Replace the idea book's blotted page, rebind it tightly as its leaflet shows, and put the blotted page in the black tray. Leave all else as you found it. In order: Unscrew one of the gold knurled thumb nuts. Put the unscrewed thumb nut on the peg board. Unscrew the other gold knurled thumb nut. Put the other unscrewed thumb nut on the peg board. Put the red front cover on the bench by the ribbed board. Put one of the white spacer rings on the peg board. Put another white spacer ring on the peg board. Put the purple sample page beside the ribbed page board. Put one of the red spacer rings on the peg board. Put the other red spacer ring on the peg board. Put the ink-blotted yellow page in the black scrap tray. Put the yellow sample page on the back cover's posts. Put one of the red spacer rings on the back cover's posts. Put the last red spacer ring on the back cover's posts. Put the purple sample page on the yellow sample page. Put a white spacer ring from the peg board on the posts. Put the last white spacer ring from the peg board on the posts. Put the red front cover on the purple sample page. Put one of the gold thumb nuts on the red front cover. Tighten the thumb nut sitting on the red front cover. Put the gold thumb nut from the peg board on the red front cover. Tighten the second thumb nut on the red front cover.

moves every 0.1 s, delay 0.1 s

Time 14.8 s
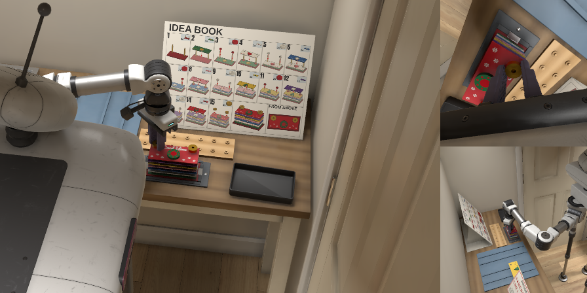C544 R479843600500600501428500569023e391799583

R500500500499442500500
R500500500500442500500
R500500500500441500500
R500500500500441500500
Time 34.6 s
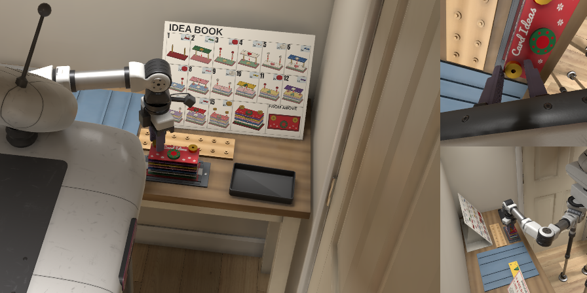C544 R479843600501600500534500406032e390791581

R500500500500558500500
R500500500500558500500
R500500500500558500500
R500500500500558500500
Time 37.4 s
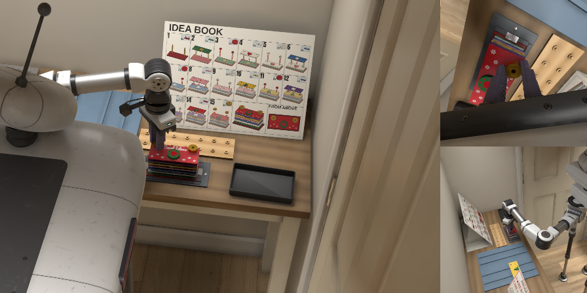C544 R479843600500600500438500579022e391797582

R500500500500449500500
R500500500500449500500
R500500500500449500500
R500500500500449500500e499495499
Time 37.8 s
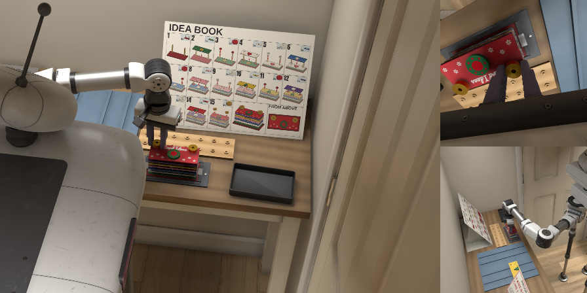C544 R479843600501600500402500518022e391793582

R500500500500449500500
R500500500500449500500
R500500500500449500500
R500500500500449500500
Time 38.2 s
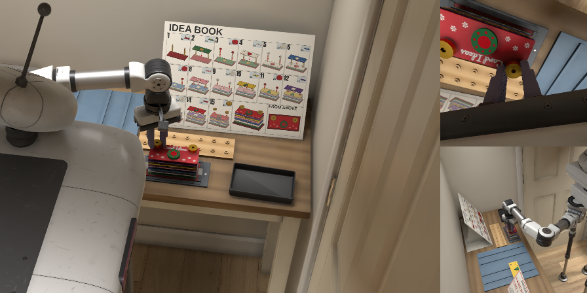C544 R479843600500600500414501449022e390791581

R500500500500449500500
R500500500500449500500
R500499500500449500500
R500499500500452500500
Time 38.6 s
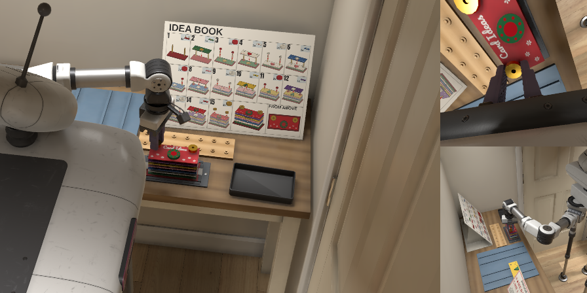C544 R479843600500600500469500405022e390786581

R500498500500469500500
R500498500500487500500
R500498500
hold
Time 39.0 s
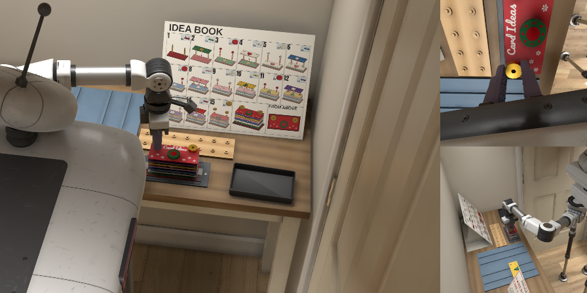C544 R478842600500600500515500401022e391783580

hold
hold
R500498500
R500495502500501500500
R501493511500504500500
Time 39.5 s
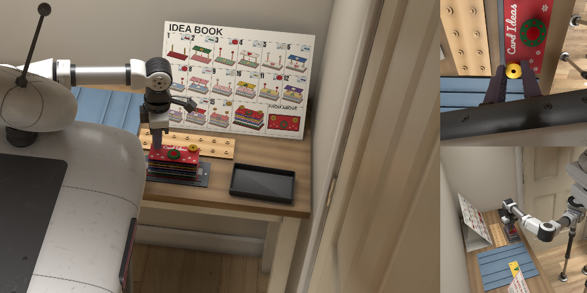C544 R478841600500600500515500401022e391783580

R501494521500509500500
R501501531500512500500
R501511536500514500500
R501525532500513500500
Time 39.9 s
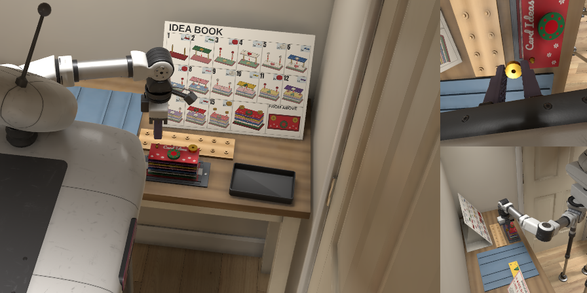C544 R479841610500600500502500400022e393784581

R501533524501510500500
R501533513501505500500
R500525506
R500514501
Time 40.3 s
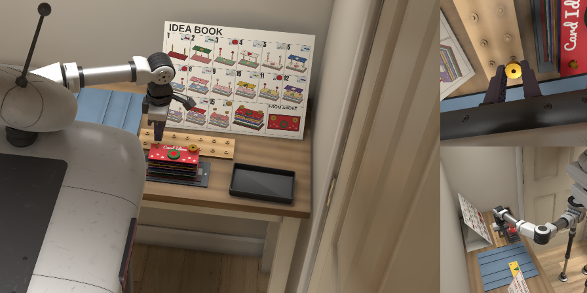C544 R479853618500600500490500400022e396791584

hold
hold
hold
R500506500
R500512500
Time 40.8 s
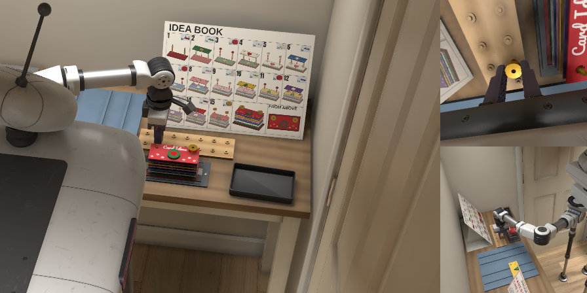C544 R479855618500600500490500400022e396792584

R500511499
hold
R500500500
hold
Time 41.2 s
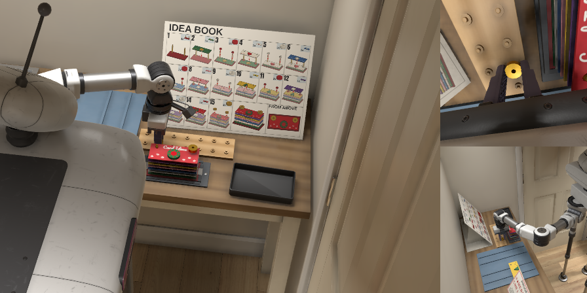C544 R479858618500600500490500400022e396794584

hold
hold
R500500500500501500512
hold
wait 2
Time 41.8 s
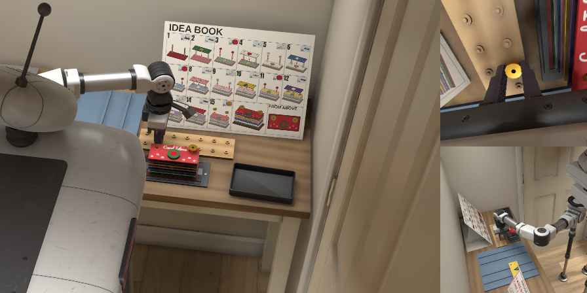C544 R479858618500600500489500401026e396794584

hold
hold
R500496500
R500489500
R502480498500506500500e502494500
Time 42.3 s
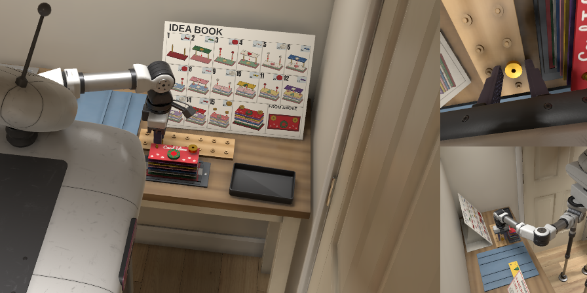C544 R479857618500600500489500401034e396794584

R506473495500517500500
R510473491500528500500
R511478490500534500500
R512484489499536500500
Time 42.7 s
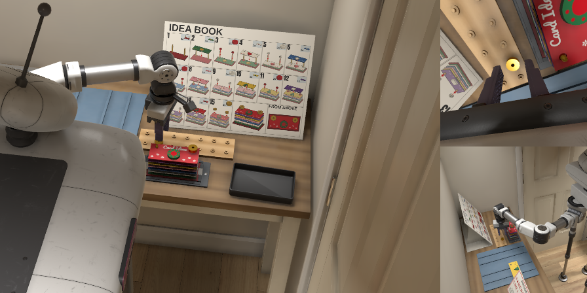C544 R482847616500600501463501407034e397791584

R513488489499536500500
R512490489500536500500
R512491489500536500500
R512491489500536500500
